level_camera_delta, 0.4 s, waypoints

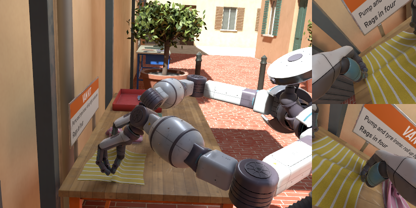R -131 561 1356, -4 100 0, -100 -4 6, 0, tips 22 53 150, 29 69 153, 6 68 153. L -150 560 1108, -5 100 -1, 100 4 -8, 0, tips 22 -50 153, 30 -67 155, 6 -66 154. Base. Camera 1459, 1 26 97, 100 -4 0

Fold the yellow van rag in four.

R500495499t501505498i500494498m500500500 L500496500t501487496i499509497m500505498 B500500500
